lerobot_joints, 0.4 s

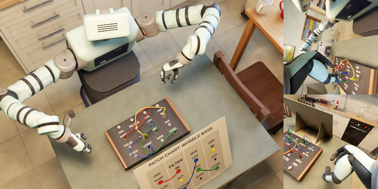R joints 97 99 -54 102 141 -87 67, 526 -295 197, -18 46 -87, 98 4 -18, 11, tips 14 22 91, 15 56 92, 5 36 63. L joints 120 83 -68 107 -60 79 90, 468 124 237, 35 -23 -91, 42 91 -7, 13, tips 13 -22 104, 13 -57 106, 5 -37 62. Torso joints 124. Base. Camera 988 -278 1414, -40 21 -89, 49 87 -2
{"right_j1.pos": 96.9, "right_j2.pos": 98.8, "right_j3.pos": -53.5, "right_j4.pos": 101.9, "right_j5.pos": 140.6, "right_j6.pos": -86.5, "right_j7.pos": 66.8, "right_grip.pos": 14, "right_thumb_x.pos": 14.1, "right_thumb_y.pos": 22.4, "right_thumb_z.pos": 90.6, "right_index_x.pos": 14.6, "right_index_y.pos": 56.4, "right_index_z.pos": 91.8, "right_middle_x.pos": 5.0, "right_middle_y.pos": 36.4, "right_middle_z.pos": 62.6, "left_j1.pos": 120.4, "left_j2.pos": 83.0, "left_j3.pos": -68.1, "left_j4.pos": 107.2, "left_j5.pos": -60.2, "left_j6.pos": 79.0, "left_j7.pos": 90.5, "left_grip.pos": 16, "left_thumb_x.pos": 12.6, "left_thumb_y.pos": -21.7, "left_thumb_z.pos": 104.4, "left_index_x.pos": 12.9, "left_index_y.pos": -57.0, "left_index_z.pos": 105.5, "left_middle_x.pos": 4.9, "left_middle_y.pos": -36.9, "left_middle_z.pos": 62.4, "t1.pos": 123.8, "forward.pos": 0.0, "left.pos": 0.0, "turn_left.pos": 0.0}

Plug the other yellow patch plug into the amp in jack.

{"right_j1.pos": 96.9, "right_j2.pos": 98.6, "right_j3.pos": -53.6, "right_j4.pos": 101.9, "right_j5.pos": 140.4, "right_j6.pos": -86.5, "right_j7.pos": 67.0, "right_grip.pos": 14, "right_thumb_x.pos": 14.1, "right_thumb_y.pos": 22.3, "right_thumb_z.pos": 90.6, "right_index_x.pos": 14.5, "right_index_y.pos": 56.2, "right_index_z.pos": 91.7, "right_middle_x.pos": 5.1, "right_middle_y.pos": 36.4, "right_middle_z.pos": 62.9, "left_j1.pos": 121.5, "left_j2.pos": 84.9, "left_j3.pos": -67.4, "left_j4.pos": 108.2, "left_j5.pos": -60.1, "left_j6.pos": 80.5, "left_j7.pos": 91.8, "left_grip.pos": 16, "left_thumb_x.pos": 12.7, "left_thumb_y.pos": -21.4, "left_thumb_z.pos": 104.6, "left_index_x.pos": 12.4, "left_index_y.pos": -57.3, "left_index_z.pos": 105.5, "left_middle_x.pos": 4.9, "left_middle_y.pos": -36.8, "left_middle_z.pos": 62.2, "t1.pos": 123.9, "forward.pos": 0.0, "left.pos": -0.1, "turn_left.pos": 0.0}
